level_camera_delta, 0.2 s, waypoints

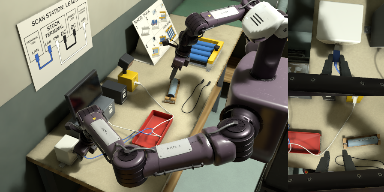R 140 802 1155, -25 97 7, 28 0 96, 31. L -254 965 801, -31 94 15, 44 0 90, 15. Base. Camera 1015, 0 63 78, 100 0 0

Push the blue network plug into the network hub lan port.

R500500500 L495500503500500500485 B500500500
